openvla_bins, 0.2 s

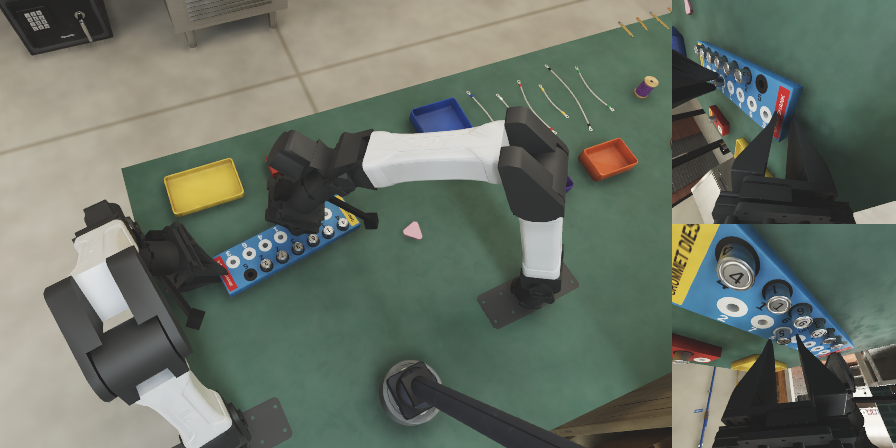R -71 1 917, -55 37 75, 1 90 -44, 31. L -211 93 884, 53 2 85, -66 63 40, 19. Camera 870, 6 -44 -90

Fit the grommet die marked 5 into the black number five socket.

128 130 132 128 127 128 105 128 128 128 128 128 128 62
